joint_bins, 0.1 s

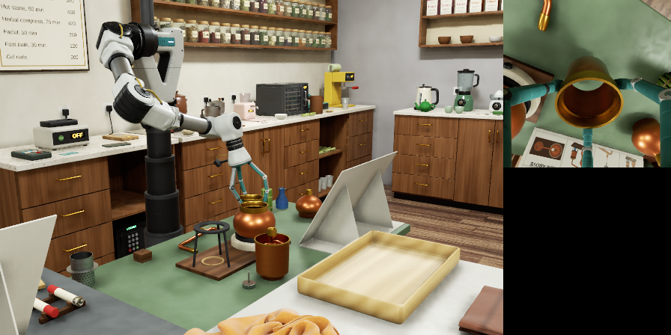R joints 56 29 -104 111 35 -69 10, 463 13 813, 24 12 -96, 5 99 14, 79, tips 0 -44 198, 41 25 199, -38 23 199. Torso joints 501. Base. Camera 1516 -1332 1292, -60 77 -20, 79 61 -1

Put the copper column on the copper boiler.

129 129 129 130 129 126 128 94 128 128 128 128 128 128 128 128 128 128 128 128 128
